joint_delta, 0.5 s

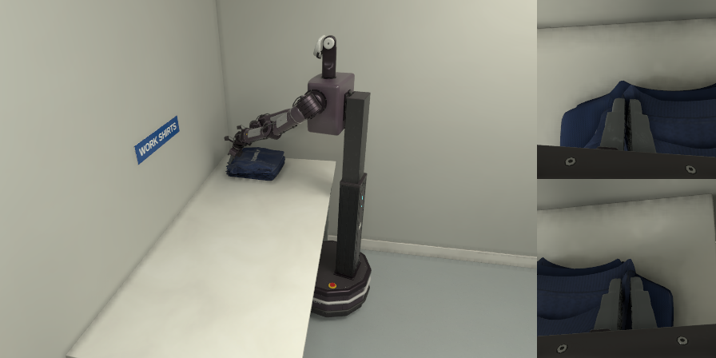R joints 50 4 -8 21 -31 -36 13, 731 -156 878, 45 30 -84, 33 -93 -16, 8. L joints 51 -11 -42 22 -9 -47 53, 702 6 876, 47 3 -88, 7 -100 1, 4. Torso joints 874. Base. Camera -558 1850 1909, 42 -78 -47, -89 -45 -4

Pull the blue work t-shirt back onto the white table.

R358530498779462406624494 L389593472773535407548496 B500500500
